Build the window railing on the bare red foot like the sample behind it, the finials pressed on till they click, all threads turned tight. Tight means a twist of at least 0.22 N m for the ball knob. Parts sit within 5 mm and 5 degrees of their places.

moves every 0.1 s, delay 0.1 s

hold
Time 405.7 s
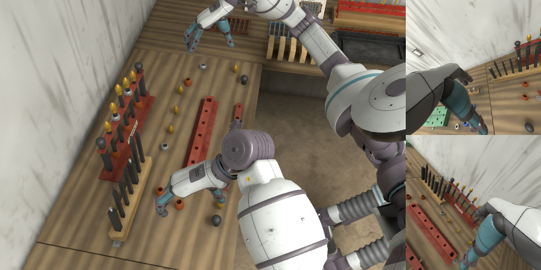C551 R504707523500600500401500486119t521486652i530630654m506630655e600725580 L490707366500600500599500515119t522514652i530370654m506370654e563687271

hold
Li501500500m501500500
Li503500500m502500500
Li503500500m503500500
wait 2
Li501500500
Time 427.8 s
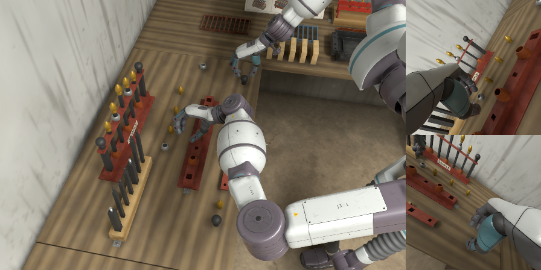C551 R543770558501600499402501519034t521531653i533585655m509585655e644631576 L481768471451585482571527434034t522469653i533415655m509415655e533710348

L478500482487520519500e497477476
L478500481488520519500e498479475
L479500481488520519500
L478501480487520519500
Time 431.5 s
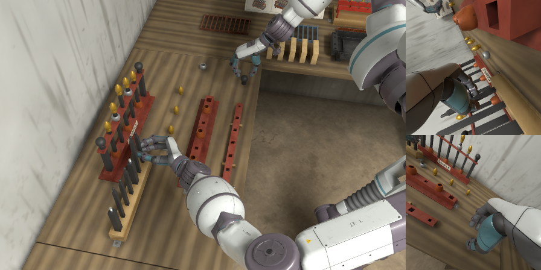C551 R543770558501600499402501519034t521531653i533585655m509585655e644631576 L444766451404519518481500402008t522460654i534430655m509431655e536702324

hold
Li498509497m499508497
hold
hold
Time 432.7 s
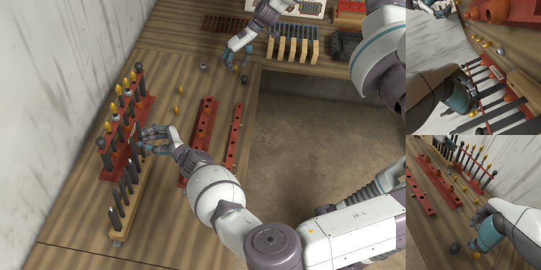C551 R534766569500600500407500464034t521531653i533585655m509585655e623622572 L449753455404520519481500402007t522458653i534431655m509431655e532686326

R493497511500486500500 L545500540499501500500e491488530
R497499505 L549500542499501499500
L549498542e495505528
L549499542499500499500e496511530
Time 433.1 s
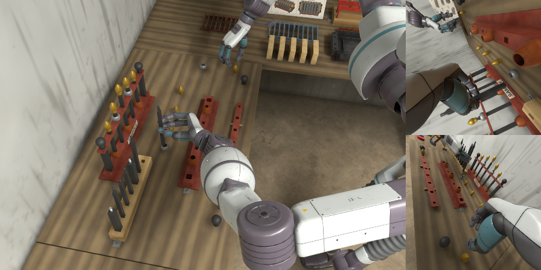C551 R531765573501600500414501448034t521531653i533585655m509585655e619623572 L468752472404520520479498402007t522458653i534431655m509431655e529684338

L548501542499501500500e496507534
L548500542499501500500
L546500539499501499500e499517530
L541502533499501499500e503534520
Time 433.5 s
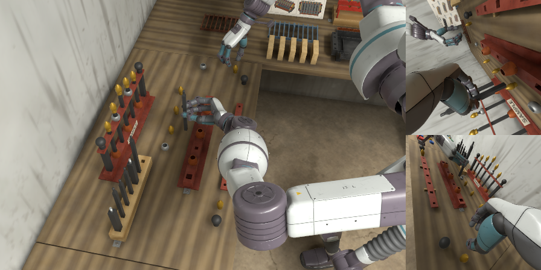C551 R531765573501600500414501449034t521531653i533585655m509585655e619623572 L488752490404521520479497402007t522458653i534431655m509431655e528688352

L531504523499501500500e506541510
L518508513e508540503
L508510505e508532498
L502507502
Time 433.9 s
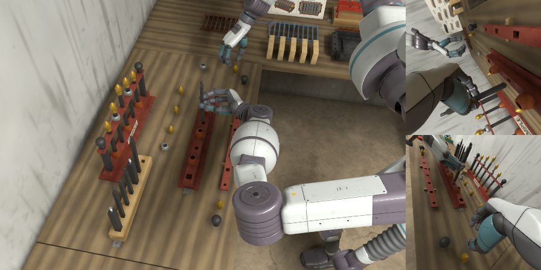C551 R531765573501600500414501449034t521531653i533585655m509585655e619623572 L500755499405522521478496403007t522458653i534431655m509431655e531704355

hold
L501500500
hold
L500500500
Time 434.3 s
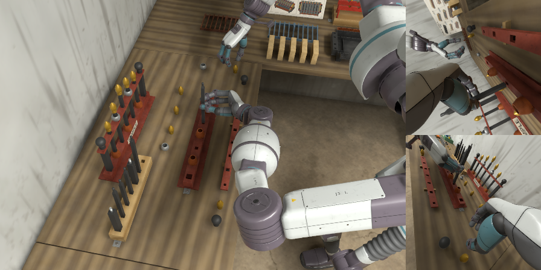C551 R531765573501600500414501449034t521531653i533585655m509585655e619623572 L500756499405522521478496403007t522458653i534431655m509431655e531705355

L500501501501501500500
L500503501502501501500
L500505500
L501506500
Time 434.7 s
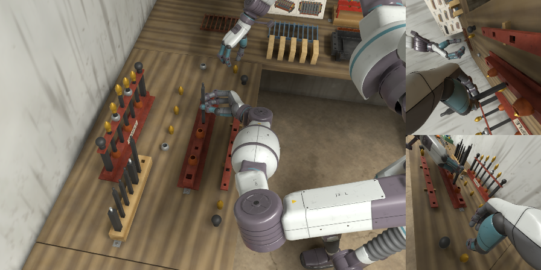C551 R531765573501600500414501449034t521531653i533585655m509585655e619623572 L500757499405521522477497403007t522458653i534431655m509431655e532707354

L501505500
L500505500
L500505500
L500505500
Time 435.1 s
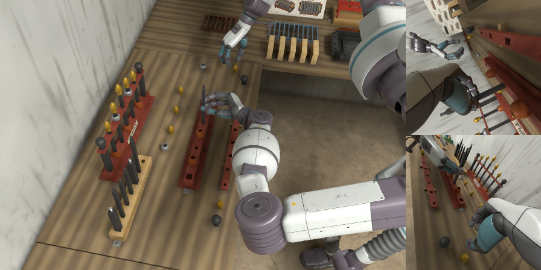C551 R531765573501600500414501449034t521531653i533585655m509585655e619623572 L500760499405521522477498403007t522458653i534431655m509431655e533710354

L500505500
L500506500
L500506500
L500505500
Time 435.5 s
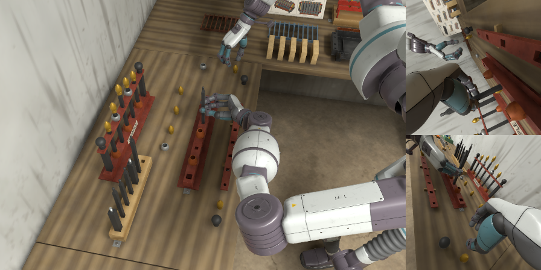C551 R531765573501600500414501449034t521531653i533585655m509585655e619623572 L500762499405521522477497403007t522458653i534431655m509431655e533712354

L500505500
L501505500e500501502
L501505500
L500504500
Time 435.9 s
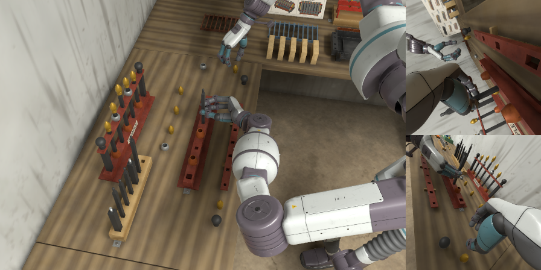C551 R531765573501600500414501449034t521531653i533585655m509585655e619623572 L500765499405521522477498403007t522458653i534431655m509431655e534713355

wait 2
Lt501486496i499508498m500506497
Lt500495499i500503499m500502499
Lt500501500i500499500m500499500
hold
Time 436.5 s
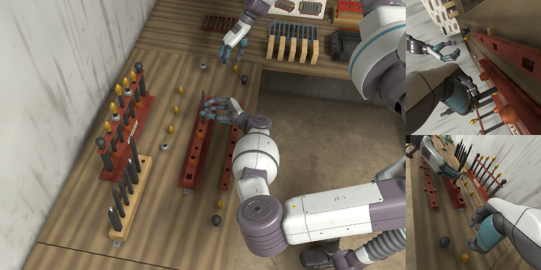C551 R531765573501600500414501449034t521531653i533585655m509585655e619623572 L500765499405521522477498403008t522459654i534430655m509431655e534714355

L501501499t500501500i499499500m500499500
L503501499i500499500
L512500498t500502500i500497500m500497500
L522500495t500505499i500494499m500494499
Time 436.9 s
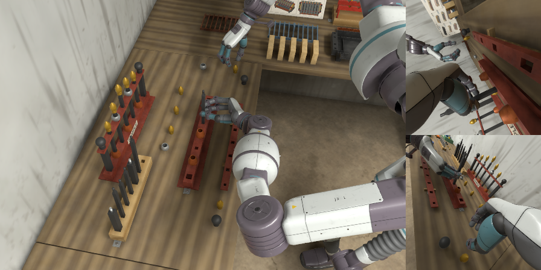C551 R531765573501600500414501449034t521531653i533585655m509585655e619623572 L501766499405521522477498403011t522461654i534428655m509429655e534714354

L523500490t500504499m500493499e501502493
L515500484500499500500t500501500e500499488
L501499474t500498500m500498500e501496477
L489500464e502495465
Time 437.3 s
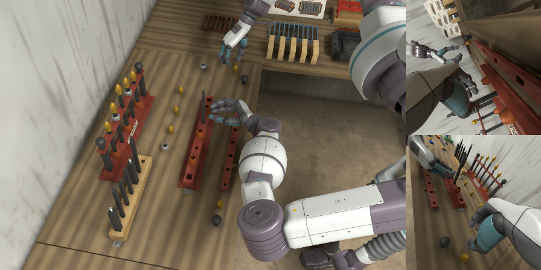C551 R531765573500600500414501449034t521531653i533585655m509585655e619623572 L509765494405521522477498403021t522464653i534423654m509422654e534715349

L475499457t500498500e503491456
L465500454501499500500e505490454
L457498456e506488458
L453499460e507490463
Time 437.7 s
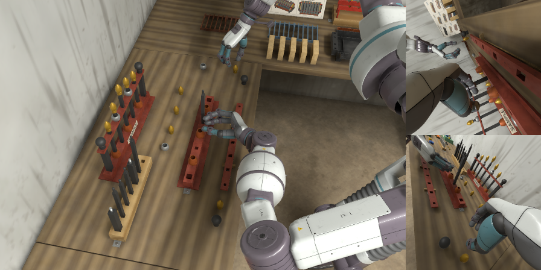C551 R531765573500600500414500449034t521531653i533585655m509585655e619623572 L497765476404521521478498402019t522462653i534423654m509422654e536710330

L451499462500499500500e507492467
L451499461e508494470
L453499460501499501500e510497470
L454499459e511499472
